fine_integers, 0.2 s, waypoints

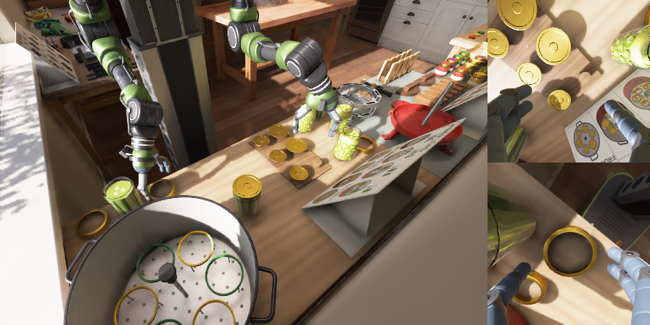R 242 -283 59, 0 0 -100, -64 77 0, 101, tips 0 -60 146, 12 58 147, -12 59 147. L 468 201 169, 1 0 -100, 80 60 0, 95, tips 0 57 145, 12 -56 147, -12 -55 147. Base. Camera 787 -332 641, -54 41 -73, 62 79 -2
24223,-28283,5900,-10602,29554,-8,10105,0,-5966,14565,1151,5832,14686,-1152,5867,14671,46755,20124,16942,14034,28034,-11,9538,0,5685,14509,1152,-5589,14695,-1152,-5538,14691,0,0,0

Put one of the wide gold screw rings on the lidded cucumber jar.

24203,-28367,5961,-10449,29650,88,10118,0,-5992,14561,1152,5865,14682,-1151,5851,14659,39782,22930,11485,13699,28219,-19,9608,0,5711,14505,1152,-5670,14691,-1151,-5563,14685,-50,17,1
